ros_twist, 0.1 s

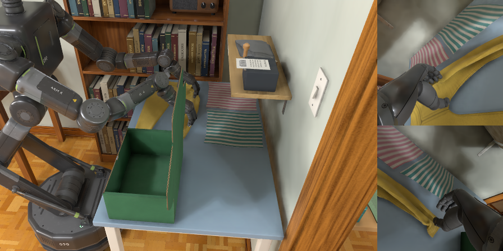R 603 -34 824, 3 0 -100, 99 -12 3, 24, tips 15 27 125, 21 67 126, 4 66 125, -12 67 122, -28 69 110. L 615 230 783, 3 -1 -100, -99 11 -3, 56, tips 15 -11 124, 21 -82 126, 4 -82 125, -12 -82 121, -28 -85 109. Base. Camera 605 -1078 1623, 1 78 -62, 100 0 1

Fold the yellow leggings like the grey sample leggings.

right_twist: {linear: {x: 0.000, y: 0.000, z: 0.000}, angular: {x: 0.00, y: 0.00, z: 0.00}}
right_gripper: {position: 0.025}
right_thumb: {thumb_x: 0.000, thumb_y: 0.000, thumb_z: 0.000}
right_index: {index_x: 0.000, index_y: 0.000, index_z: 0.000}
right_middle: {middle_x: 0.000, middle_y: 0.000, middle_z: 0.000}
right_ring: {ring_x: 0.000, ring_y: 0.000, ring_z: 0.000}
right_little: {little_x: 0.000, little_y: 0.000, little_z: 0.000}
left_twist: {linear: {x: 0.000, y: 0.000, z: -0.020}, angular: {x: 0.00, y: 0.00, z: 0.00}}
left_gripper: {position: 0.056}
left_thumb: {thumb_x: 0.000, thumb_y: 0.000, thumb_z: 0.000}
left_index: {index_x: 0.000, index_y: 0.000, index_z: 0.000}
left_middle: {middle_x: 0.000, middle_y: 0.000, middle_z: 0.000}
left_ring: {ring_x: 0.000, ring_y: 0.000, ring_z: 0.000}
left_little: {little_x: 0.000, little_y: 0.000, little_z: 0.000}
cmd_vel: {linear: {x: 0.000, y: 0.000}, angular: {z: 0.00}}
